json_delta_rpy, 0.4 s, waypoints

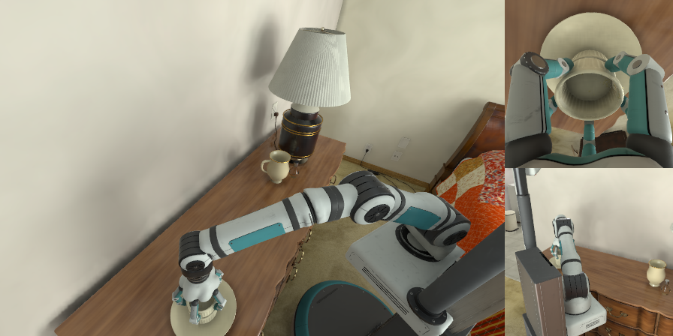R 279 681 80, 1 0 -100, -100 0 -1, 80, tips 0 -47 146, 46 -14 146, 28 39 146, -28 39 146, -46 -14 146. Camera -20 740 803, 66 -43 -62, -50 -86 7

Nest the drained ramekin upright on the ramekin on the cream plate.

{"arm": {"rotation": {"roll": 0.1, "pitch": 0.1, "yaw": -0.5}, "grip": 0.52, "thumb": {"thumb_x": 0.0, "thumb_y": -0.9, "thumb_z": 0.0}, "index": {"index_x": 0.5, "index_y": 0.0, "index_z": 0.5}, "middle": {"middle_x": 0.9, "middle_y": 1.1, "middle_z": -0.2}, "ring": {"ring_x": -0.6, "ring_y": 1.7, "ring_z": 0.3}, "little": {"little_x": -0.5, "little_y": 0.0, "little_z": 0.5}}}
